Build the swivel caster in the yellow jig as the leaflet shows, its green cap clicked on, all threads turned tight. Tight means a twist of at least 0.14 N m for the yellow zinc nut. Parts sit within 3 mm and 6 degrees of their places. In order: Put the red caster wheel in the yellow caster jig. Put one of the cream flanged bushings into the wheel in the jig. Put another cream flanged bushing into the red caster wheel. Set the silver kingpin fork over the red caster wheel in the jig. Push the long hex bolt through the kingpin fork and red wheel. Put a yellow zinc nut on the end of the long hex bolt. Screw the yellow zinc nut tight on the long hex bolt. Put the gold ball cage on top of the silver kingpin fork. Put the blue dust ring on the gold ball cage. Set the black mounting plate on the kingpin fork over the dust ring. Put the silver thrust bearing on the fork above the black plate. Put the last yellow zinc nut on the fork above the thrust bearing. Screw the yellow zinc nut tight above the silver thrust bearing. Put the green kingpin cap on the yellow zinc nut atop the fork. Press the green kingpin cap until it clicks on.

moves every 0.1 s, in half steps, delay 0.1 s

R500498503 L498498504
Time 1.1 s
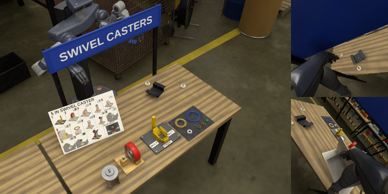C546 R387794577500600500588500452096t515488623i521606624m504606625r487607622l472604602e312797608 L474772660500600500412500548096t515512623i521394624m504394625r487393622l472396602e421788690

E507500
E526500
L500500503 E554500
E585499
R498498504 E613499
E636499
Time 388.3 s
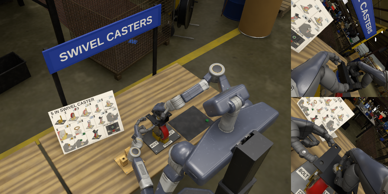C546 R516826516500600500426500568006t516532607i518561609m507543567r490540560l479540554e599759544 L500820503577500564564490423069t515496624i524411626m507411625r490460566l479461559e503834377

R503500500500534500500m500500497r500501497l500501498
R503500500500536500500
R503500500500534500500
R503500500501520498500m500501498r500501498l500501498
hold
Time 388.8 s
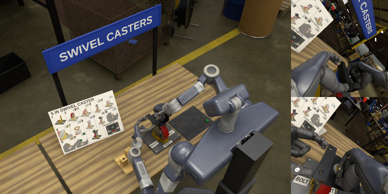C546 R516826516500600500448500585006t515532607i518561609m507544564r490541557l478541552e591758541 L500820503577500564564490423069t515496624i524411626m507411625r490460566l479461559e503834377

hold
Rt504511495i503487493r500501500
Rt501504498i501495498r500500501
Rt500499500i500501500m500500501l500500501
Rt499497501i498502500
Rt500496501i499504500
Rt500495500i499505500
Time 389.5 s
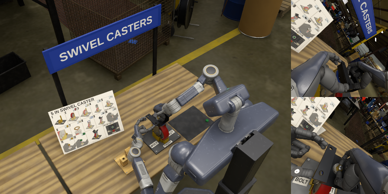C546 R516826516500600500448500585010t515529608i518563609m507544564r490542557l478541552e590758541 L500820503577500564564490423069t515496624i524411626m507411625r490460566l479461559e503834378

Rt501494500i499508499m500499504r500500503l501498503
Rt501498499i499507499m500499507r500499505l500499503
Ri500504499m500499507r500499505l501497504
Rt501501499i500500499m500500506r499499509l500499504
Ri500498500r499500509l501499504
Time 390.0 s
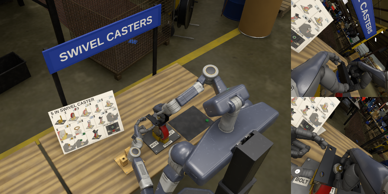C546 R516826516501600501448500585017t516525607i517571608m507543571r490540562l479539556e590758541 L500820503577500564564490424069t515496624i524411626m507411625r490460566l479461559e503834377

R503498502m500500503r499501508
R503494502
R503490502r500501503l500500501
R503490500
R504492498499500502500r500501498
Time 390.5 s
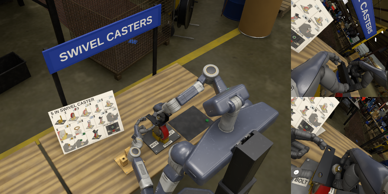C546 R516824517501600500448500586016t517525606i517569608m507543574r490540571l479539559e591757541 L500821503577500564564490424069t515496624i524411626m507411625r490460566l479461559e503834378

Rr500501497
R501498498
Rr500500498
hold
R501500498500492500500e506496502
R501504498500484500500r500499499e514496505
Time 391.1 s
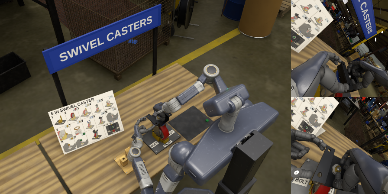C546 R516824516500600500447500585016t517525606i517569608m507543574r490541567l478539559e591757541 L500820503577500564564490423069t515496624i524411626m507411625r490460566l479461559e503834377

R503510500500488500500
R503512500
R503508500
hold
Rr501500499
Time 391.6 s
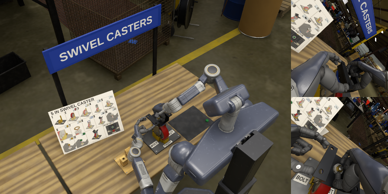C546 R516826516500600500442500581016t517525606i517569608m507543574r490540567l478539559e592758542 L500820503577500564564490424069t515496624i524411626m507411625r490460566l479461559e503834377

Rt501504500i501496500
Rt501505500i501495500
Ri501495500
Ri500495500
Rt499497500i500495500
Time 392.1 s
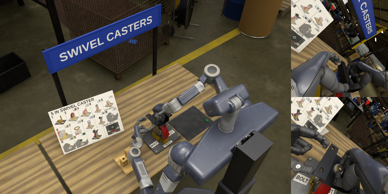C546 R516826516500600500442500581009t518529606i518564608m507543574r490540566l478539559e592758542 L500820503577500564564490423069t515495624i524411626m507411625r490460566l479461559e503834377

R502500501i500495500
Rt500498500i500499500
Rt501506498i501495497m500500499r500500499l500501499 Lt500501500
Rt501513495i502491494m500500497r500500497l501500498
Rt502516493i503487492l501501497
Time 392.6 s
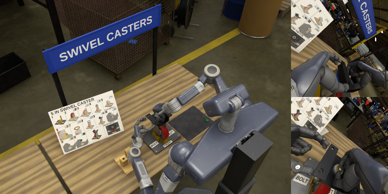C546 R516826516500600500442500581008t517529606i518560607m507543574r490540565l478539559e592758542 L500820503577500564564490423070t515496624i524411626m507411625r490460566l479461559e503834377

R503500500499502502500m500500497r500500497
R503500500499514502500t501515493i502485491m500500497r500500497l501500497
R503500500500528500500m500500497l500500498
R501500498500534500500m500500497r500500497l500500498
R501500498499536502500m500500497r500500497l500500498e467500484
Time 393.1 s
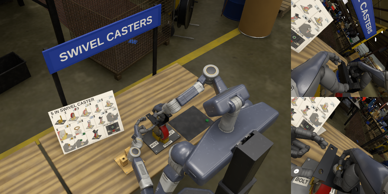C546 R516826516500600500453500588006t517531607i522560608m507543569r490540561l479540555e588759540 L500820503577500564564490423070t515496624i524411626m507411625r490460566l479461559e503834377

R503502500499536502500
R503502500499536502500t505514492i499484490m500500497r500501498l500501498
R503502500497536500500
R504502501498532499500
R510502500498520499500m500501498r500501499l500501499
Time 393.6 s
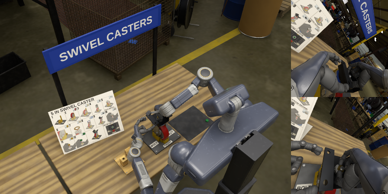C546 R515826516500600500484500599004t519532606i518559608m507543565r490541558l478541552e580760536 L500821503577499564564490423070t515496624i524411626m507411625r490460566l479461559e503834378

R512500496500508500500i503487492
Lt500499500
Rm500501499r499501499l500501499
hold
Rt499509495i502490494
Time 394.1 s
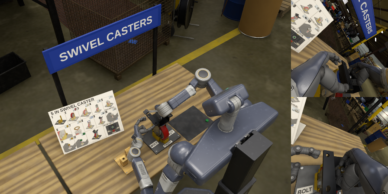C546 R515826516500600500490500599004t521533606i518559607m507545563r490542556l478542551e579760536 L500821503577500564564490423070t515496624i524411626m507411625r490460566l479461559e503834377

Rt499503498i500496498r501500500l500499500
Rt500499500i500501500m500499501r501499501l500499501
Rt500497501i500502500
Rt500496500i500503500
Rt500495501i500503499
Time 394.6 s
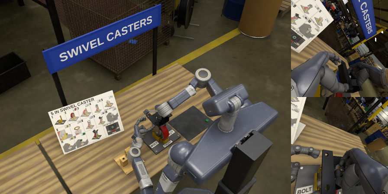C546 R515826516500600500490500599008t521531606i518562608m507544563r491541557l478541552e579760536 L500821503577500564564490423069t515495624i524411626m507411625r490460566l479461559e503834377

Rt498494501i498507499m500499505r500500504l500500502
Rt497496500i498507499m500499507r499499505l501498505
Ri499505500m500499507r499502508l501499504 Lt500501500
Rm500500506r499500509
R505500503t499500500i500499501r500501508l501499503
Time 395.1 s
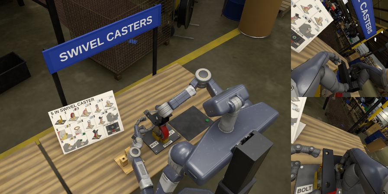C546 R516826515500600500490500599016t518525606i517570607m507543571r490540563l478540556e579760536 L500820503577500564564490423069t515496624i524411626m507411625r490460566l479461559e503834377

R504498505r500501507
R504494505m499501501r500502505
R505492503l500500501
R504490501r500501502l500500501
Rr500500499 Lt500499500
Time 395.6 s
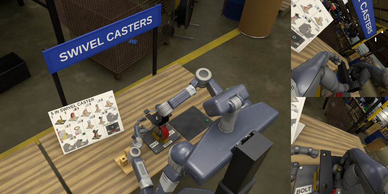C546 R516824516500600500490500600016t517525607i517569608m506544574r490541571l479539559e580760536 L500821503577500564564490423070t515497624i524411626m507411625r490460566l479461559e503834378

Rr500500498
hold
Rr500500498
R503498500500498500500r500500498
R503498500500484500500e514492508
R503498500499468502500r500499499
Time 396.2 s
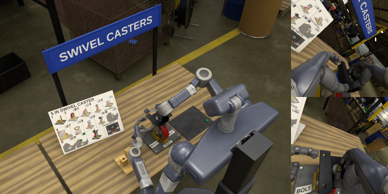C546 R516824516500600500485500599016t517525607i517569608m506544574r490541567l479539559e581759536 L500820503577500564564490423070t515496624i524411626m507411625r490460566l479461559e503834377

R504500501499452502500r500499499e542488520
R503500502502440501500r500499499
R503498502502440501500
R503500500500448500500
R503508500499464502500
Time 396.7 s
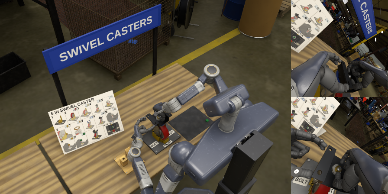C546 R516824517500600500436500577016t517525607i517569608m506544574r490540566l479539559e594758542 L500820503577500564564490423070t515496624i524411626m507411625r490460566l479461559e503834377

R503514500499482502500t500504500i500496500e517504507
R503510500500494500500t500505500i500495500e504498501
Ri501495500e500500500
Ri501495500
Rt500497500i501495500
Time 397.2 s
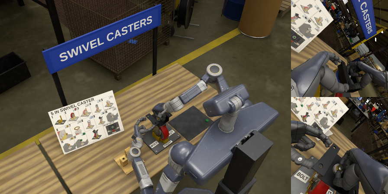C546 R516826516500600500432500574009t517530607i518564608m506544574r490540566l479539559e596758543 L500820503577500564564490423070t515496624i524411626m507411625r490460566l479461559e503834377

Ri500495500
Rt500498500i500499500
Rt501506498i501495497m500500499r500500498l500500499
Rt501513495i502490494m501500497r500500497l501500498
Rt502516493i503486492r500500497l501500497
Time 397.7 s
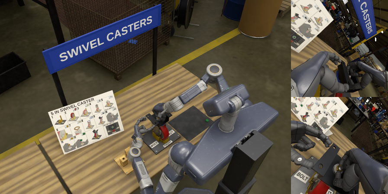C546 R516826517500600500432500574007t518530606i519560607m506544572r490540564l479539558e596758543 L500820503577500564564490423070t515496624i524411626m507411625r490460566l479461559e503834377

R501498498500502500500m500500497r500500497
R501498498500514500500t501515493i501485491m500500497r500500497l501500497
R500498497500522500500m500500497r500500497 Lt501499501
R501500498500516500500t501512494i495486492m500500497r500500497l500500498
Rt502509495i494489493m500500497r500500497l500500498
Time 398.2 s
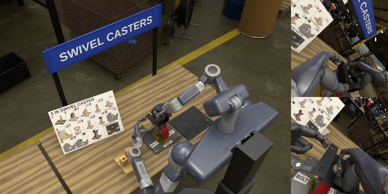C546 R516826516500600500441500581004t516532606i524559608m506544567r490540560l479539554e593758542 L500820503577500564564490423069t515496625i524411626m507411625r490460566l479461559e503834377

Rt504509496i495490494m500500497l500501498 Lt500499500
Rt504510495i498488493m500500497r500501497
R508498506500502500500t504511494i501487492l500501498 Lt500501500
R508498506t504513493i501485491m500501498l500501499 Lt500501500
R509500504501512498500r500501499l500501499
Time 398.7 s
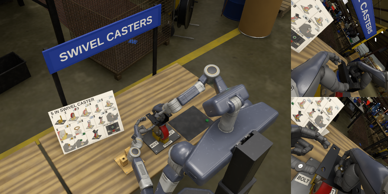C546 R515826516499600499441500581005t518532607i520560608m506544564r490541557l479540552e593759542 L500821503577500564564490424070t515496625i524411626m507411625r490460566l479461559e503834377

R509500504501526498500l500501499
R506498502500524500500t501514492i499484490r500501499l500501499 Lt500500499
R506498502500512500500t500516492i497485491r499501499
hold
R509498501501502498500i501486491r500502499
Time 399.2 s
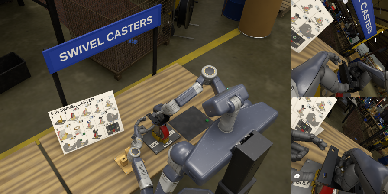C546 R515826516499600500453500588000t520536606i521556608m506545563r490542556l478542551e589759541 L500821503577499564564490424070t515496624i524411626m507411625r490460566l479461559e503834377

hold
Rt500513492
Rt499510493i500488492m500500501r500500501l500500501
Rt498502497i499497496m500499505l500500503
Rt497493501i497508499m500499509r500496506l501498507
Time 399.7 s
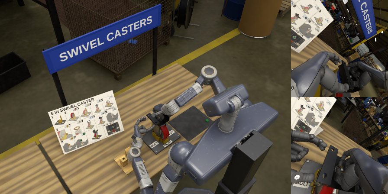C546 R515826516499600500454499589000t520537606i521555608m506544564r490543556l478542552e588759541 L500821503577500564564490423070t515496624i524411626m507411625r490460566l479461559e503834377

Rt497489501i497513500m500501508r500498505l501498505
Rt497489501i497514500m500500506r500499504
Rt499489502i497512500r500500502l500500502
Rt499495500i496512500m500500502r500500502
Rt500499500i496513500m500499503l500500502
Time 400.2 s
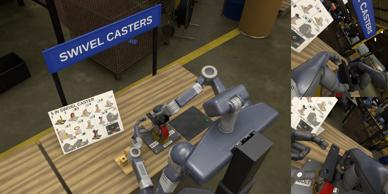C546 R516826515499600499453501588016t517523607i519563607m506546571r490541563l478540558e589759541 L500820503577500564564490424070t515496624i524411626m507411625r490460566l479461559e503834377

Rt500502499i495513499r500500502
Ri495514500r500500502
R508496513503500500500i495514500r500500502l501500501
R507492515503494500500i494515500m499498504r500500502e512490504
R507488515506484499500i494515499m499497504e517486504
R505484513506474499500i493515499e527484507
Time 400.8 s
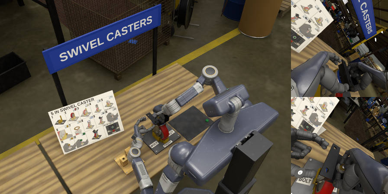C546 R516826514500600497448502585015t517525606i518566608m506546572r490541565l479540559e591759542 L500820503577500564564490424070t515496624i524411626m507411625r490460566l479461559e503834378

R504482515507478500500i493515499m500497504e524490507
Rm500497505e510492502
R502484514509498501500i494515498m500497506
Rm500497506
Ri494516498m500497506
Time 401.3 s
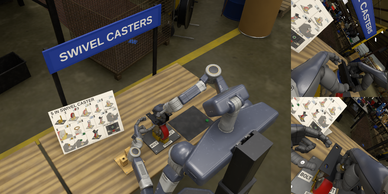C546 R516826514500600496437503578015t517525606i517567608m506543573r490541566l479540560e595759543 L500820503577500564564490423070t515496624i524411626m507411625r490460566l479461559e503834377

R501484516
Rt500498500i493519496
R501486513i493520496
R501488508t500498500
R501490506
R499492504
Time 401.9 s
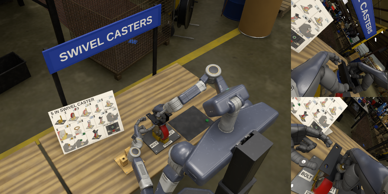C546 R516826513501600496437504578017t517523606i517568608m506543574r490541566l479540560e594759543 L500820503577500564564490423070t515496624i524411626m507411625r490460566l479461559e503834377

R498494503i494518495
R498494503509502501500m500497504
R501494506
hold
Ri494517495
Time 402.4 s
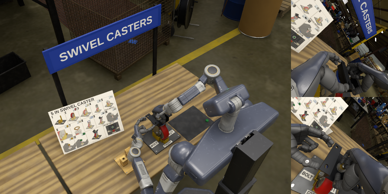C546 R516826513501600496437504578018t517523606i517569608m506543574r490541566l479540560e593759542 L500821503577500564564490423070t515496624i524411626m507411625r490460566l479461559e503834378

hold
R501492506m500496504
R499490504
R500486503
R500484503i494516494m501496503
R500482503
hold
R498482506i495514494m500496503
